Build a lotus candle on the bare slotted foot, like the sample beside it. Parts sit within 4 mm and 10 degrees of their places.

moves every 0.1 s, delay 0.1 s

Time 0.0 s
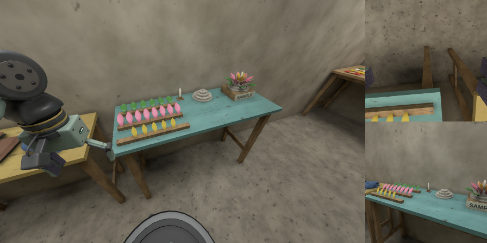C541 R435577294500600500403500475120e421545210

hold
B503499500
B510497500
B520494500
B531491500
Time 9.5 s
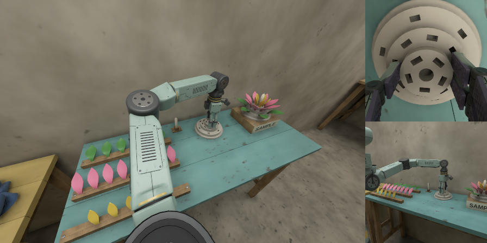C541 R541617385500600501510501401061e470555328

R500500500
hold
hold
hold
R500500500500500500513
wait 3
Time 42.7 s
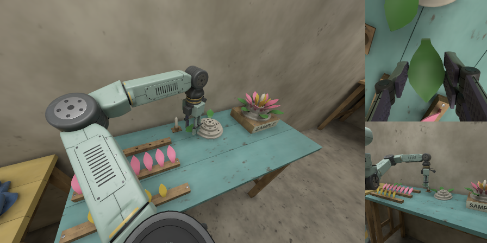C541 R515603359498600497578500437044e442547309

R546503507500468500500e535497521
R530507505500478500500
R517513503501487499500
R507517502
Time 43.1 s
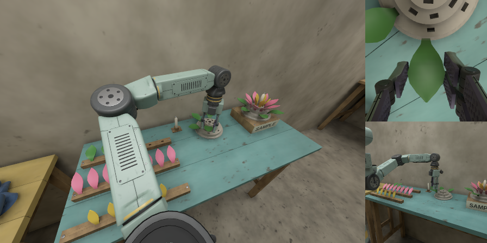C541 R534604362499600496597500477044e456547319

R501516500
R499511500500500500500
R499506500
hold
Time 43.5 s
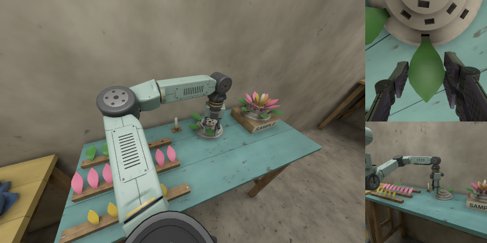C541 R536610362500600496598500481044e457549321

hold
hold
R500502501
R500504502501501499500
R500506501
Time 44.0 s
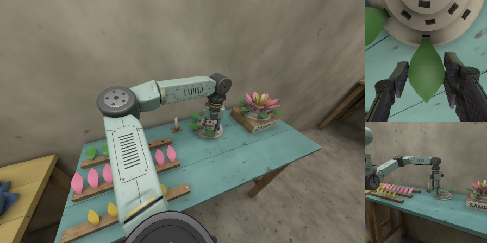C541 R536611362500600496598500481044e457549321

R500506500
R500505500
R500505500
hold
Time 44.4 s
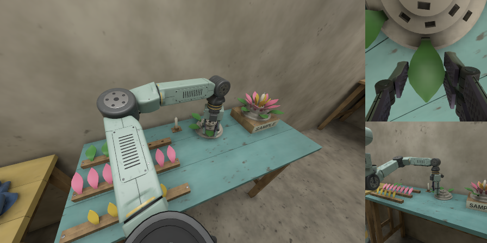C541 R536614362500600497598499481044e456551321

hold
hold
R500503500
R500506501
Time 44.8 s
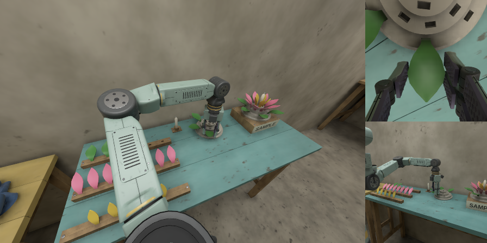C541 R536614362500600497598499481044e456551321

R500506501
R500504500
R500503500
R500502500500500500508
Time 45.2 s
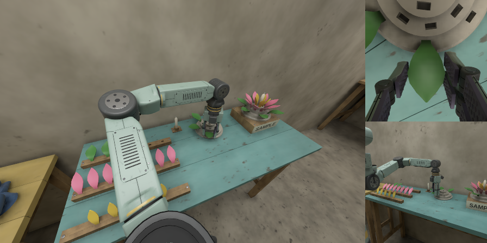C541 R536617362500600497598499481044e456552321

hold
hold
hold
R500499500
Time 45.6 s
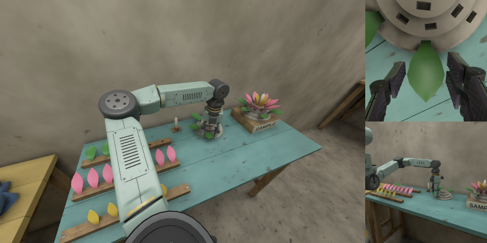C541 R536617363500600497598499481052e456552321

R500495500
R500488500
R500478500
R499470500
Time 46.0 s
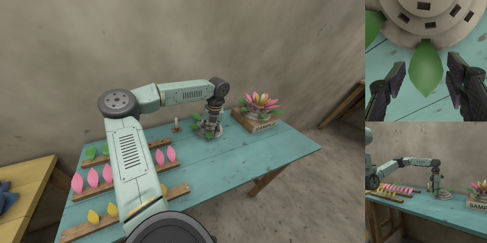C541 R536614362500600497598499481052e456551321

R493474498500504500500
R484482497500510500504
R467492494500519500500
R452497492500527500500
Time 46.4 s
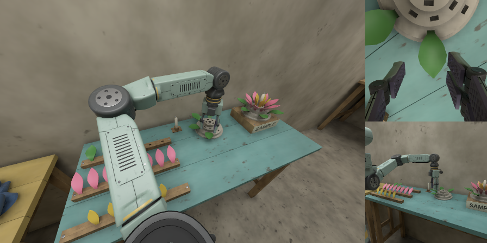C541 R532604362500600497596499471056e454547318

R441500490500534500500
R436500489500538500500
R433500488500539500500
R432501488500539500500
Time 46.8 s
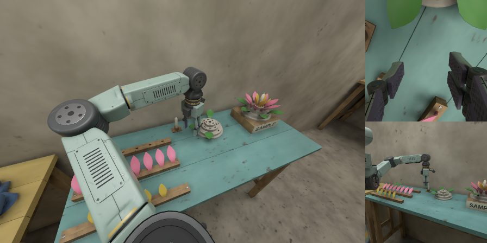C541 R507604357500600498571499430056e437551307

R431501488500540501500
R432500488500541501500e467505453
R434500488500540500500e472504453
R433500488500539500500e477499452
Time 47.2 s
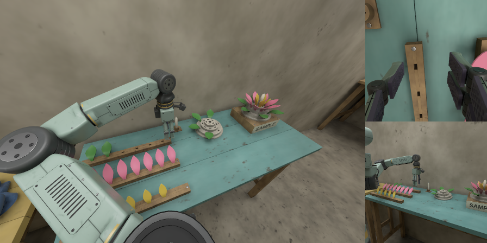C541 R479604352499600500523500403056e421558289

R432501488500540500500e480503453
R432500488500540501500e485496453
R434500488500540500500e488501459
R433500488499540500500e492498463
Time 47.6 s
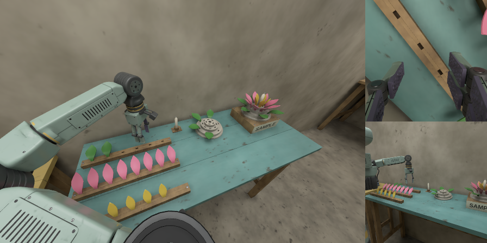C541 R451604347499600501467500406056e412558269

R433501488499540500500e494500467
R434500489500539501500e495505473
R439499490500536500500e495511479
R445501490500533500500
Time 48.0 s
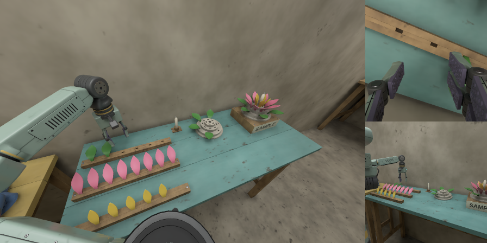C541 R424604342500600500422500437056e409559255

R461505493500524501500
R475511496500516501500
R489519499500508501500
R497525500
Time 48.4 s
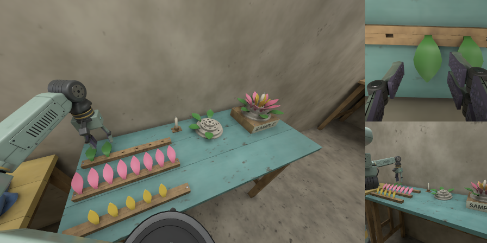C541 R409607339501600500407501464056e408564251

R500525500
R501521501
R501514500
R500508500
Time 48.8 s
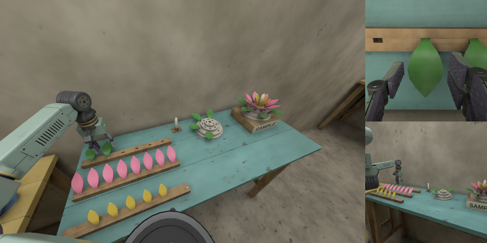C541 R409617339500600500406500465056e407569250

hold
R500502500
hold
hold
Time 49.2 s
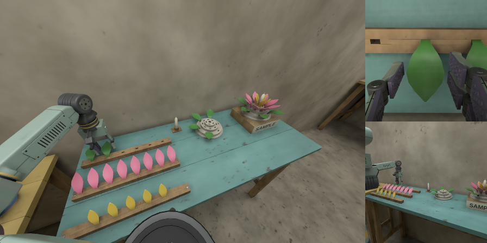C541 R409618339500600500407500464056e407570249

R500500500500500500487
hold
hold
hold
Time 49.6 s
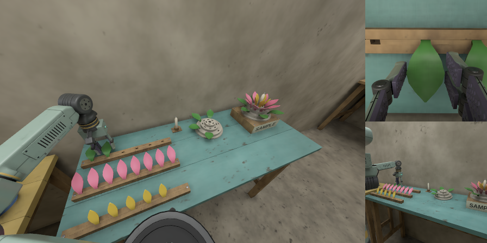C541 R409618339500600500407500464045e407570249

R500499500
R500496500
R500491500
R500483500
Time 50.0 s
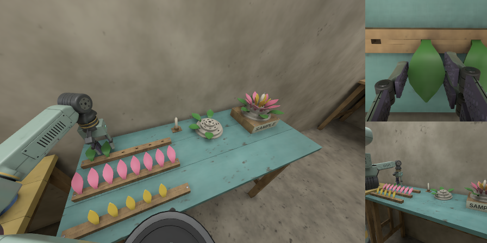C541 R409617339500600500407500464044e407569249

R501475501
R507472502500495500500
R515472503500489500500
R531478506500479500500e507469506
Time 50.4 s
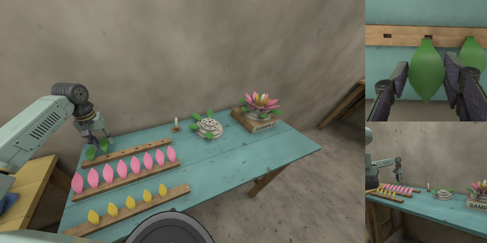C541 R411607340500600500408500460044e408565250

R545487509500469500500e509465509
R557494512500460500500e509472515
R562499513500456500500e507486522
R565500513500454500500
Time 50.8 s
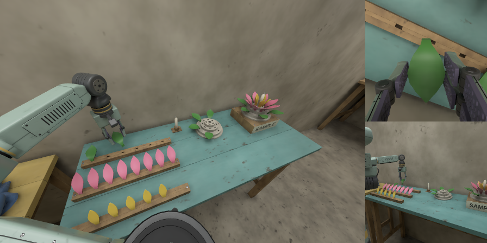C541 R430602344499600500436500423044e411553254

R565500513500454500500
R566500513500454500500e511492535
R567500513500453500500e512499541
R566500514501453500500e514501543
